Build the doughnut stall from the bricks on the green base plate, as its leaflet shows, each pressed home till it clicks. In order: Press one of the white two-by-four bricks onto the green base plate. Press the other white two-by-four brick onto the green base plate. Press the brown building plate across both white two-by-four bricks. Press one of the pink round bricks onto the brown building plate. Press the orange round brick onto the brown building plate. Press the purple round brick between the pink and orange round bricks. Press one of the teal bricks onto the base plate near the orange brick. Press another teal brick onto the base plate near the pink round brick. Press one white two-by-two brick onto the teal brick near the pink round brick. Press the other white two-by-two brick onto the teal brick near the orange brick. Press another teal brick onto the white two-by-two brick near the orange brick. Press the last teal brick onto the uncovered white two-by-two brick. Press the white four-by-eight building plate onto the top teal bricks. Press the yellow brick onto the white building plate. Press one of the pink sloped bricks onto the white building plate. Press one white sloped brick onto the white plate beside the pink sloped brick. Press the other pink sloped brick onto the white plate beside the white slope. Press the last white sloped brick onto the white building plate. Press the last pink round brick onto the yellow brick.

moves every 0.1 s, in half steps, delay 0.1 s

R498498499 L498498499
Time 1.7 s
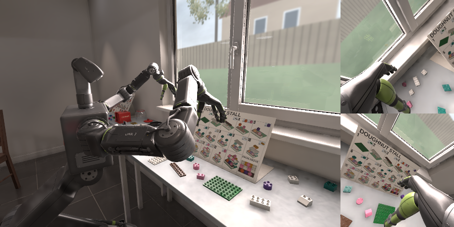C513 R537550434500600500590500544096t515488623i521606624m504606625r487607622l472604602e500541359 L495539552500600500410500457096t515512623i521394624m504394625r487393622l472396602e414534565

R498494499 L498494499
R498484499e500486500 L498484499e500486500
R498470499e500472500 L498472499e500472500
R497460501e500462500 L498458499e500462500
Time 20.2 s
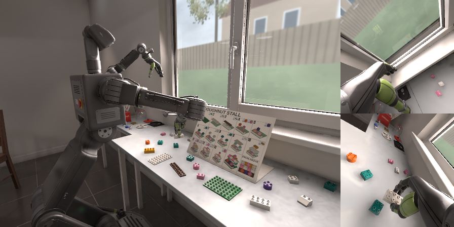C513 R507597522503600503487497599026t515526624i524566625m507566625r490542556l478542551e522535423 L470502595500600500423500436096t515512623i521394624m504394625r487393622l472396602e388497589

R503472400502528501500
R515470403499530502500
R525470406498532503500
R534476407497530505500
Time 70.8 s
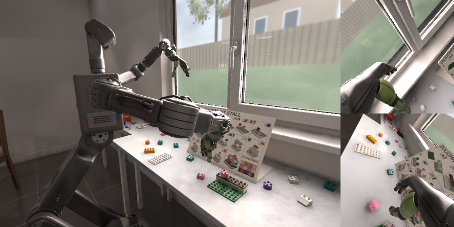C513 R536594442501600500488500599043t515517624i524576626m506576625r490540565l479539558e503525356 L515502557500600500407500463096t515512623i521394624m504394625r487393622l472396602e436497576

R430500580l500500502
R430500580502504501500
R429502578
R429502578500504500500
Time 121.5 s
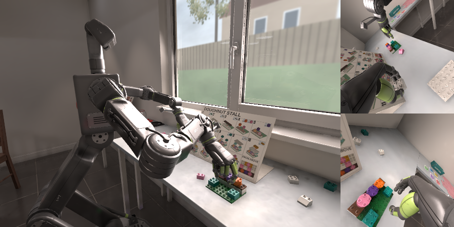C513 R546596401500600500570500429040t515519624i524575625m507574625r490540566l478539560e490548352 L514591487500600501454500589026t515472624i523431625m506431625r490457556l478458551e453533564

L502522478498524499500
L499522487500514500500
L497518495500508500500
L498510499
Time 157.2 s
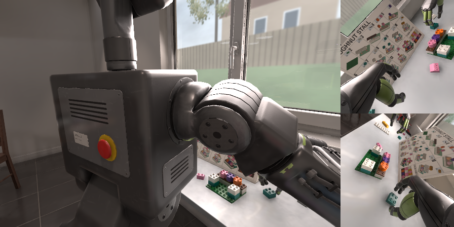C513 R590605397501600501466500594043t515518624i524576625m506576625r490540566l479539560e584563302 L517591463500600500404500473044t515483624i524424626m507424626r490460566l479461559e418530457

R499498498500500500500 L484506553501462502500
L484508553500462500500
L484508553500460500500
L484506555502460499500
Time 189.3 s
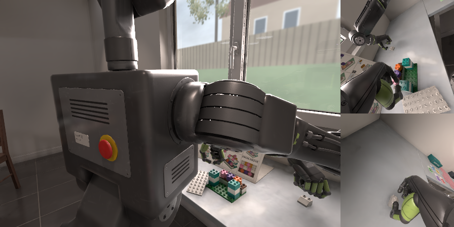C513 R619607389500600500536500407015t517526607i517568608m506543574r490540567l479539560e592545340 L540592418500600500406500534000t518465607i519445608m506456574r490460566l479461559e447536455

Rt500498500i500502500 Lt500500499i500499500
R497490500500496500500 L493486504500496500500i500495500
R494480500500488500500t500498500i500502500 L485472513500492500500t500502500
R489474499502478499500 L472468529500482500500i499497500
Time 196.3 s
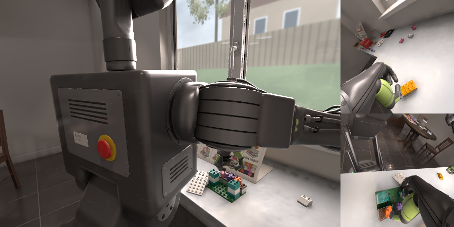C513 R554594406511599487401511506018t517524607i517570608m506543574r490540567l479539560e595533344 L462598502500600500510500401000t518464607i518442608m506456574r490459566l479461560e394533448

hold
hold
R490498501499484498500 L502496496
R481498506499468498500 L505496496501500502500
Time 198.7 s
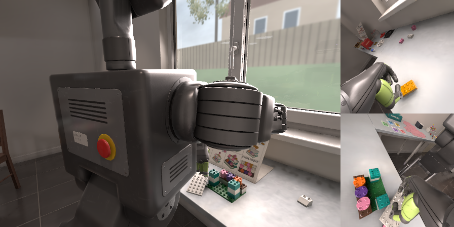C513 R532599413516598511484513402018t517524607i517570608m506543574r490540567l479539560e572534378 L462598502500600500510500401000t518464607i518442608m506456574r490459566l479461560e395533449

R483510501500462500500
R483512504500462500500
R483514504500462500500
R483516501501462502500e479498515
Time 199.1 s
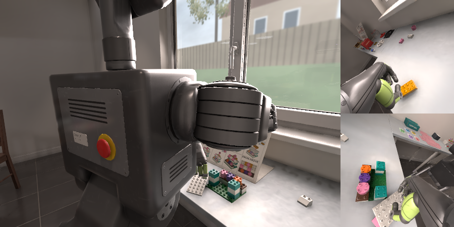C513 R527602415512598516516514402018t517524607i517570608m506543574r490540567l479539560e566535382 L462598502500600500510500401000t518464607i518442608m506456574r490459566l479461560e395533449

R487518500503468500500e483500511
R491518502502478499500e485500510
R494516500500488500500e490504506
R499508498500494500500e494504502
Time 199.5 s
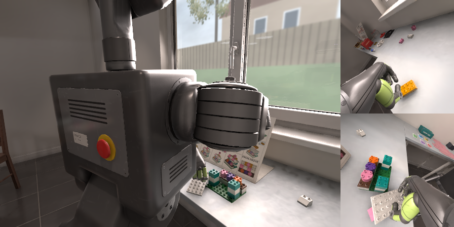C513 R525606416509598518533514407018t517524607i517570608m506543574r490540567l479539560e563534384 L462598502500600500510500401000t518464607i518442608m506456574r490459566l479461560e395533449

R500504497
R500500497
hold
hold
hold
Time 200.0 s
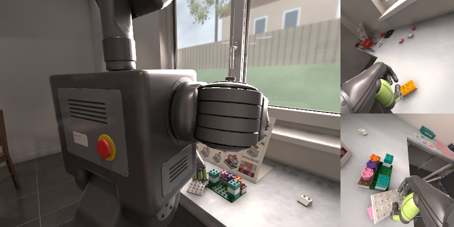C513 R525607416509598518534514407018t517524607i517570608m506543574r490540567l479539560e562535384 L462598502500600500510500401000t518464607i518442608m506456574r490459566l479461560e395533449

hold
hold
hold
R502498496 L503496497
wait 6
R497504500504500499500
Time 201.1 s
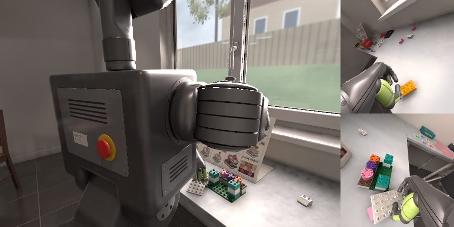C513 R525607415509598518534514407018t517524607i517570608m506543574r490540567l479539560e563535384 L463598502500600500510500401000t518464607i518442608m506456574r490459566l479461560e395533449

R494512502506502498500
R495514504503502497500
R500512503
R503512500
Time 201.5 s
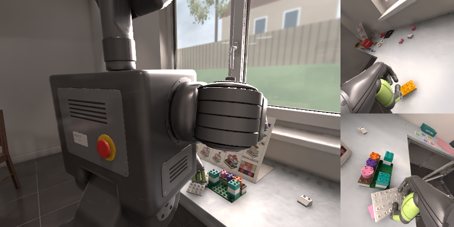C513 R524610417511597520533516407018t517524607i517570608m506543574r490540567l479539560e561536384 L463598502500600500510500401000t518464607i518442608m506456574r490459566l479461560e395533449

R502512499
R502510499
R502508499t500505500i500495500
R502506499
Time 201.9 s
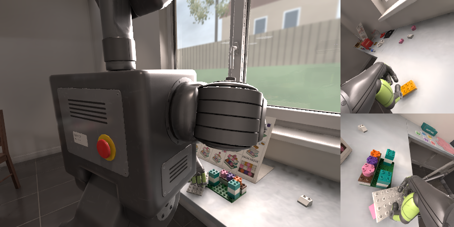C513 R524612417511597520533516407017t517525606i517569608m506543574r490540567l479539560e560538384 L463597502500600500510500401000t518464607i518442608m506456574r490459566l479461560e395533449

Ri500495500
Rt500500499i500498499r500500499
R503504500t500504498i501494497m500500498r500500498l500500498
R502502499t501508497i502490496m500500497r500500497
R502500499t501510497i502489496m500500497r500500497l501500497
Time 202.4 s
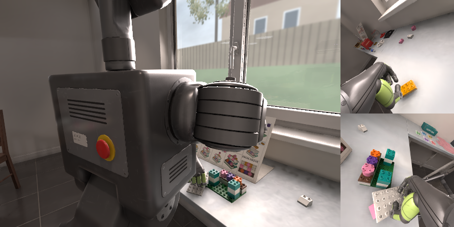C513 R524612417510597520533516407015t517526606i517568607m506543573r490540565l479539559e561538384 L463598502500600500510500401000t518464607i518442608m506456574r490459566l479461560e395533449

Rt501511497m500500497r500500497
Rm500500497r500500497l501501497
Rm500500497r500500497
hold
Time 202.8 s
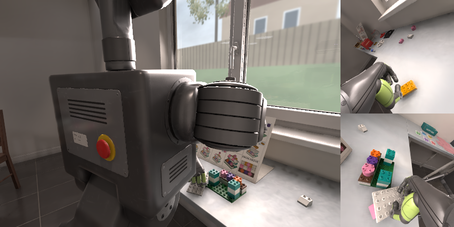C513 R524612417510597520533516407015t517526606i517568608m506544570r490540562l479540556e561538384 L463598502500600500510500401000t518464607i518442608m506456574r490459566l479461560e395533449

Ri502488495m500500497r500500497l500500498
Lt500504504i499495506m500500504
Lt500516514i498481515m499496521
Rm500500497r500501498l500501498 Lt500533518i500465517m498474543
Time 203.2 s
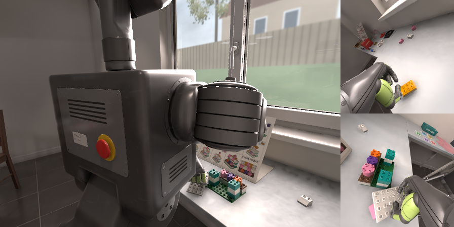C513 R524612417510597520533516407015t517526606i517568608m506544566r490540559l479540553e561538384 L463598502500600500510500401007t518468612i517436615m506457581r490459566l479461560e395533449

Lt499541512i505462510m497451545
Li504473501m500449529
Rm500501498r499501499l500501499 Lt498517498i506488498m502461509
Lt498508498i503494498m503479500
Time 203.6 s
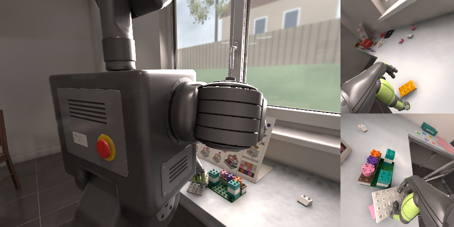C513 R524612417510597520533516407015t517526606i517568608m506544564r490541557l478541552e561538384 L463598502500600500510500401093t516508624i521398625m505404626r490459566l479461560e395533449

hold
Rr500502499
Lm500499500
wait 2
R500496497 L500510497t500491502i500506502m500506501
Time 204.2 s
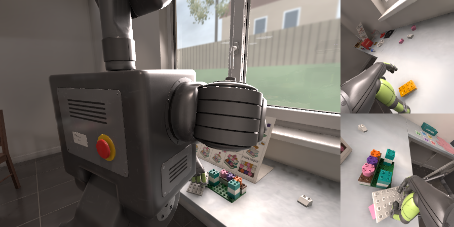C513 R524612417510597520533516407015t517526606i517568608m506545562r490543556l478542551e561538384 L463598502500600500510500401096t515512623i523394624m506394625r490459566l479461560e395533449

R499492498 L499522498t500482501i500517501m500513500
R496486498 L499528498t500483501
R495480497 L500528497t500488500i500511500m500511500
R490472495 L500520494t500487500i500512500m500512500
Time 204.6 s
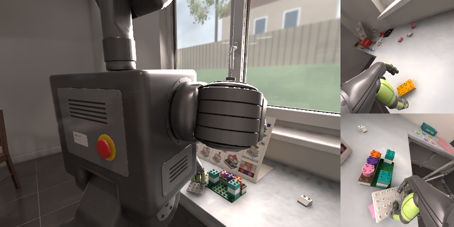C513 R524611417511597520533516407015t517526607i517568608m506545562r490543556l478542551e561537385 L462602502500600500510500401076t515497624i523409625m506405625r490459566l479461560e396534449

R488466495 L500508497t500493500i500513500m500512500
R490460498 Lt500493500m500512500
R494450500e502470506 Lt500496500m500505500
R497432500501504502500e503444510 Lm500505500
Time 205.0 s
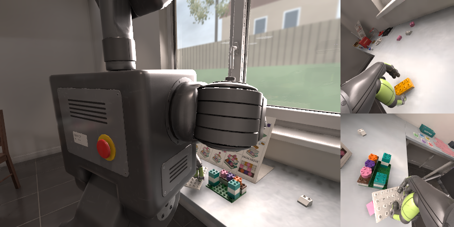C513 R522603417511597520533516407015t517526607i517568608m506545562r490543556l478542551e561532386 L462605502500600500510500401050t515487624i523423625m506420625r490459566l479461560e396536449

R502422499498510501500e506438508 Lt500497500m500503500
R507442496497522503500e510464499 Lt500497500i500502500
R516470494497534503500e516492491 Lt500498500i501500500
R520488493497538503500e519500489 Lt500494499i500503500m500503499r500500499l500500499
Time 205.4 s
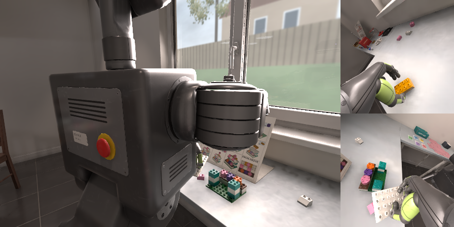C513 R522590417511598519525515404015t517526607i517568608m506545562r490543556l478542551e563524386 L462605502500600500510500401045t515483624i523424625m506423625r490459566l479461560e396535449

R519494492497538503500 Lt500500501i500499500m500501500r500501500l500499500
R518496493497540503500 Lt500501500l500500501
R518498493497540503500 Lm500499500r500500501l500500501
R519500492498538504500 Lm500499500
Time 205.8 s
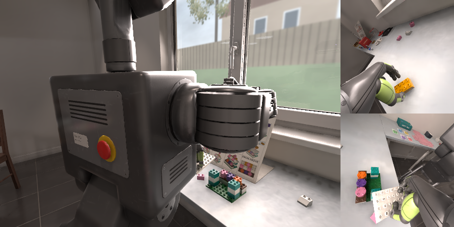C513 R526589415514598512496513401015t517526607i517568608m506545562r490543556l478542551e567525383 L462605502500600500510500401042t515482625i523425625m506425625r490460566l479461559e396536449

R520500493498538504500
R520500493498538504500
R519500492498538504500
R519500492500538506500
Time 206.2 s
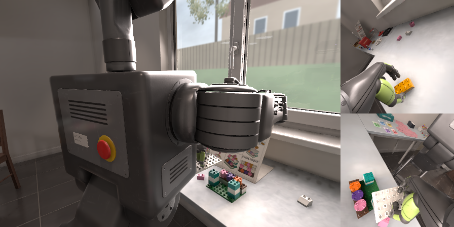C513 R531589414514599506464510407015t517526607i517568608m506545562r490543556l478542551e574528377 L462605502500600500510500401044t515483624i523424625m506424625r490460566l479461560e396536449

R519500492500538506500e525502477
R519500492498538504500
R520498493500538503500 L500498497
R519500492501538504500
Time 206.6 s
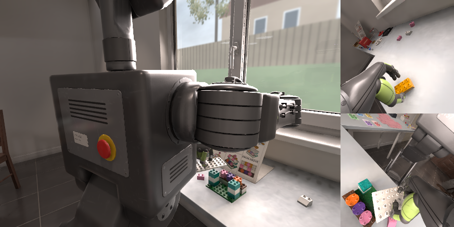C513 R535590413512599501439508421015t517526607i517568608m506545562r490543556l478542551e580528371 L462605502500600500510500401044t515483624i523424625m506424625r490460566l479461560e396536449

R519500492501538504500
R519500492501540504500
R519500492501540504500
R521500490502538506500
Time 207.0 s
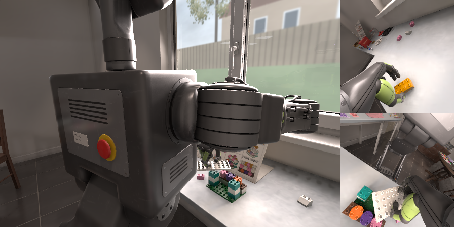C513 R538590412509600499420506440015t517526607i517568608m506545562r490543556l478542551e585530365 L462605502500600500510500401044t515483624i523424625m506424625r490460566l479461560e396536448

R521500490502538506500
R520498493501538504500
R519500492501538504500
R519502492503538503500
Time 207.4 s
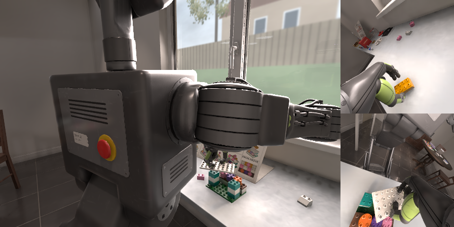C513 R543590410504600497405503469015t517526607i517568608m506545562r490543556l478542551e592532353 L462605502500600500510500401044t515483624i523424625m506424625r490460566l479461560e396536448

R521504490504538505500
R521508490504538505500
R518512490503536503500
R515518493504530502500
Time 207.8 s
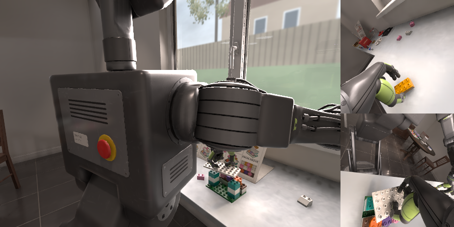C513 R547592409501600499400501497015t517526607i517568608m506545562r490543556l478542551e595533342 L462605502500600500510500401044t515483624i523424625m506424625r490460566l479461560e396536448

R512524495503524500500
R506520495501514502500
R502512496
hold
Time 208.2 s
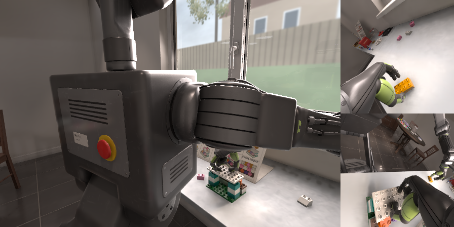C513 R549596408499600500401499512015t517526607i517568608m506545562r490543556l478542551e596536338 L462605502500600500510500401044t515483624i523424625m506424625r490460566l479461560e396536448

R500500500
hold
hold
hold
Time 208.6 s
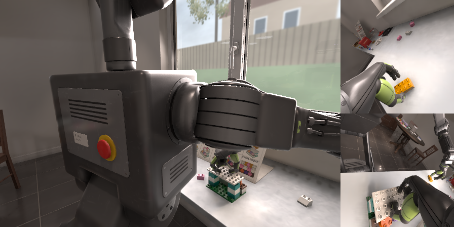C513 R549597408499600500401499512015t517526607i517568608m506545562r490543556l478542551e596536338 L462605502500600500510500401044t515483624i523424625m506424625r490460566l479461560e396536449

R496500495500500497500
R492502494
R493504495
R497506497
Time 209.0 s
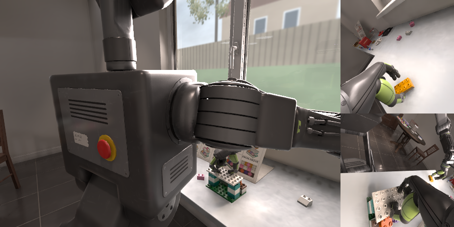C513 R548598408501600500401501512015t517526607i517568608m506545562r490543556l478542551e596536338 L462605502500600500510500401044t515483624i523424625m506424625r490460566l479461560e396536449

R496504498
R494502500t501512495i502489496
R498500494
R504500492
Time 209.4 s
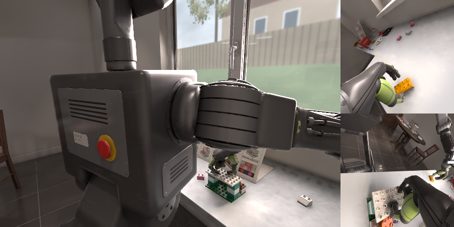C513 R547598408501600500401500512015t517526607i517568608m506545562r490543556l478542551e596536339 L462605502500600500510500401044t515483624i523424625m506424625r490460566l479461560e396536449

R509500495
R508500501
R504500505e499494508
R498500507
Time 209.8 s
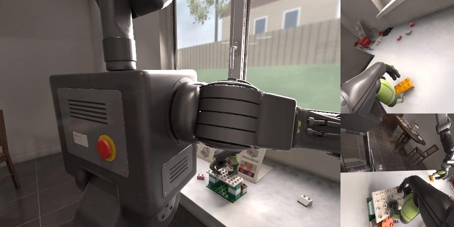C513 R549598408500600500401500512015t517526607i518568608m506545562r490543556l478542551e596536339 L462605502500600500510500401044t515483624i523424625m506424625r490460566l479461560e396536449

R497508500499500498500
R499514493497500497500
R502520490496500495500
R504526489495500494500
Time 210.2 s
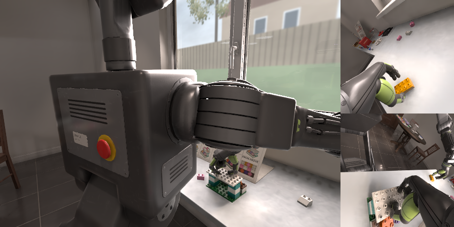C513 R548599408502600499401502512015t517526606i517568608m506545562r490543556l478542551e596536340 L462605502500600500510500401044t515483624i523424625m506424625r490460566l479461560e396536449

R504528489t501511496i502488495
R504526489497500497500
R504526489497500497500
hold
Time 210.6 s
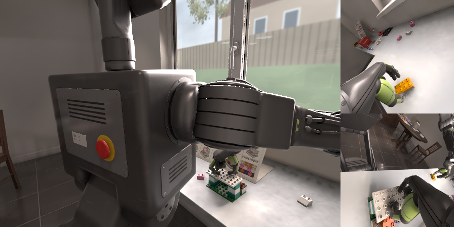C513 R548599408504600499401504513015t517526606i517568607m506545562r490543556l478542551e596536340 L462605502500600500510500401044t515483624i523424625m506424625r490460566l479461560e396536449

hold
R504532489495500494500
R504538489
R507538489497500500500
R508538488497500505500
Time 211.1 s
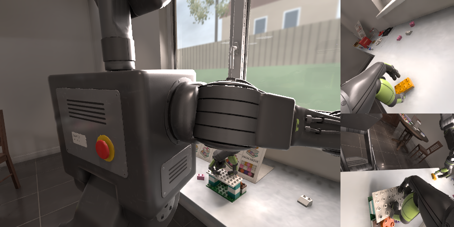C513 R548600408504600498401504513015t517526605i517568606m506545562r490543556l478542551e595536340 L462605502500600500510500401044t515483624i523424625m506424625r490460566l479461560e396536449

R508538488497500505500
R505536488496500498500
R504536489496500485500
R501536489493500477500
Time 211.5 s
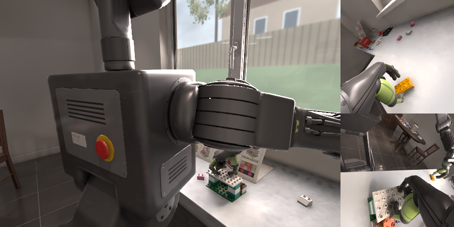C513 R549600408501600498401501513015t517526605i517569607m506545562r490543556l478542551e595537340 L462605502500600500510500401044t515483624i523424625m506424625r490460566l479461560e396536449

R504536489494500481500
hold
R508538488497500503500
R511538488498500513500
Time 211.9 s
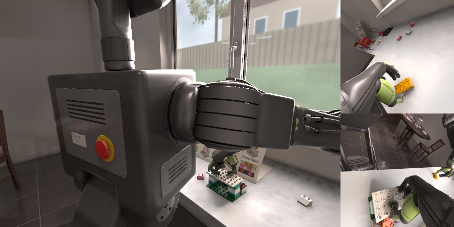C513 R548600408507600498401507513016t517525606i518567605m506545562r490543556l478542551e595536341 L462605502500600500510500401044t515483624i523424625m506424625r490460566l479461560e396536449

R511536488498500507500
hold
R505536488495500491500
R504536489494500487500
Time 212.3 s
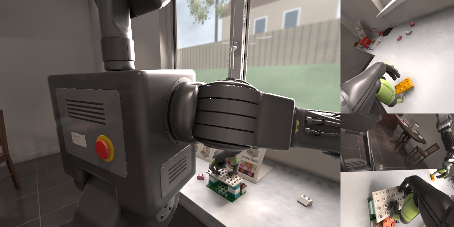C513 R548600408501600498401501513015t517526605i517569606m506545562r490543556l478542551e595537340 L462605502500600500510500401044t515483624i523424625m506424625r490460566l479461560e396536449

hold
R507536489496500493500
hold
hold
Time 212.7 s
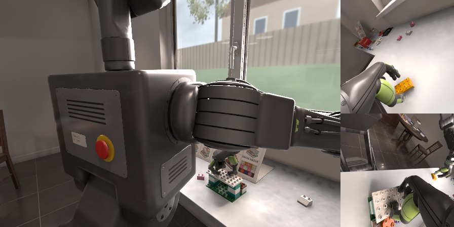C513 R548600408504600498401505513016t517525606i518568605m506545562r490543556l478542551e595536341 L462605502500600500510500401044t515483624i523424625m506424625r490460566l479461560e396536449

R504518492500500500500t501506498i501495499e500502497 L502508499
R503502495505500506500t500499500i500501500e502502490 L502518499
R502498496504500505500i500501499e502500490 L503524497
R499496496i500501499 L500520497t500495500i500505500m500505500
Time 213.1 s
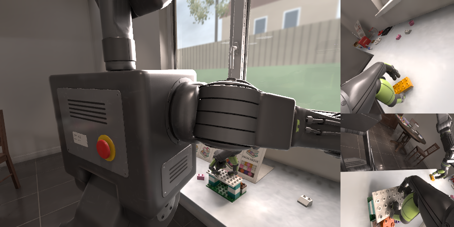C513 R549600408500600500401500513016t517526605i517569605m506545562r490543556l478542551e596536339 L463609502500600500510500400044t515483624i523424625m506424625r490460566l479461560e397537449

R497488497 L497514497
R499482498i500499500 L499508496m500505500
R499482498501500502500t500498500i500500501m500499505r500500503l500500502 Lt500496500i500504500m500505500
R500486497i500501502m500498507r500497506l500499504 Lt500496500i500504500m500505500
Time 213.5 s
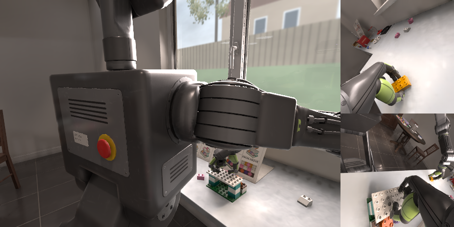C513 R548597408501600500401501513017t517525606i517569605m506545563r490543556l478542551e596535339 L462611502500600500510500401034t515478624i523429625m506429625r490460566l479461560e397538448

Rm500498508r500499504l501497504 Li500504500m500505500
Rm500500506r500498505l501498505 Lt500499500i500504500m500505500
Ri500501501m500501505r500499505l500500503 Lt500495499i500502500m500502499
Ri499501501l500500503 Lt502482495i499507498m500507497r500500497l500500498
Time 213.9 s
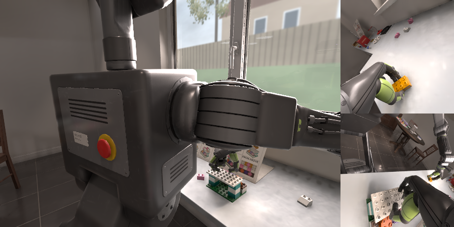C513 R548596408500600500401500513018t517523606i517570607m506543572r490541563l479540557e596535338 L462611502500600500510500401029t515477624i524433625m506433626r490460566l479461560e397538448

Rr500500502 Lt503470490i499512496m499512495l501500497
Rr500500501 Lt503468488i498514495m499514494r500500497
R499496498t500503501i500497500l501499501 L499496498t503469489i498516495m499516494r500500497l501499497
R498480501t500504499i501495498 L500478497r500500497
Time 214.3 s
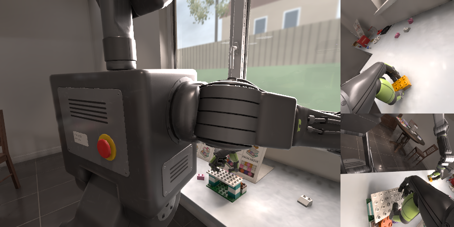C513 R548596408500600500401500513019t517523606i517570608m506544574r490540566l479539559e596535338 L462611502500600500510500401026t515474624i523433625m506433625r490460563l479461557e397538448

R501462507500502500500t500503500i500497500 L505460493500502500500r500500497l501500498
R504450526500508500500t500506498i501494498m500500499r500500499l500500499 L524452472500508500500r500500497l500500498
R506444550500514500500t500500501i500501501m500500501r500500501l500500501 L544456447500514500500
R507446567500518500500t500503499i501496498m500500499r500500499l500501500e489474549 L558464430500520500500r500499497l500500498e513492510
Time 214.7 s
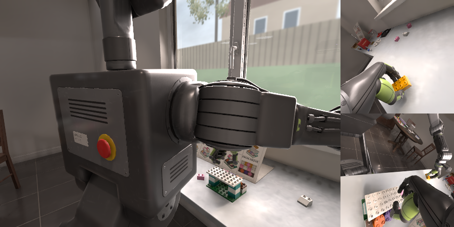C513 R549586414500600500402500518010t517529605i518565607m506544573r490540566l479539559e596531342 L467602496500600500504500400026t515474624i523433625m506434625r490460559l479460554e397536449

R509452579500520500500t500497501i500503501m500500501r500500501l500500501e484476555 L563474423500522500500
R510456583500522500500e479478559 L565480422500524500500l500499498
R509460582502522499500t500498501 L566482420499524498500
R507480567502518499500 L568482419499524498500r499499499
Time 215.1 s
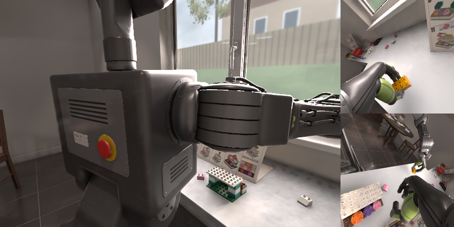C513 R551578430500600499405500532014t517527606i518567607m506543574r490540566l479539560e593527351 L480598482500600500489500401026t515474624i523433625m506434625r491459557l479460552e400536450

R506500547502514499500 L568482419500524500500
R504514523 L568482419500524500500l500499499e554508514
R502516506 L568482419500524500500r500499499
R499510498 L568482419500524500500
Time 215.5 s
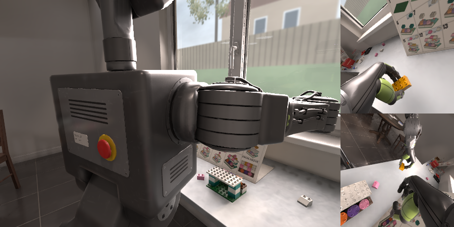C513 R552579439501600500408501539014t517527606i518568607m506544574r490540566l479539560e589527359 L496594462500600500469500405026t515474624i523433625m506434625r490458557l478459551e413539454

L566484420500522500500
R500498497 L566484420499522498500
L566484420499524498500e578506502
L566482420500524500500
